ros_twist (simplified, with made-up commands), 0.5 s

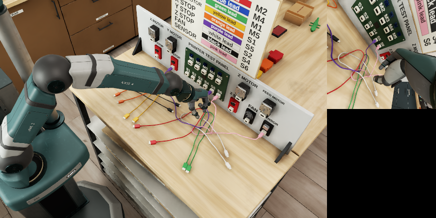R 317 595 125, 31 0 -95, 1 100 0, 13, tips 15 27 124, 15 66 125, 6 43 74. Base. Camera 715 28 1009, -45 42 -78, 69 72 -1

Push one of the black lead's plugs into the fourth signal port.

twist: {linear: {x: -0.099, y: 0.014, z: -0.025}, angular: {x: 0.00, y: 0.01, z: 0.15}}
gripper: {position: 0.013}
thumb: {thumb_x: 0.000, thumb_y: 0.000, thumb_z: 0.000}
index: {index_x: 0.000, index_y: 0.000, index_z: 0.000}
middle: {middle_x: 0.000, middle_y: 0.000, middle_z: 0.000}
cmd_vel: {linear: {x: 0.000, y: 0.000}, angular: {z: 0.002}}
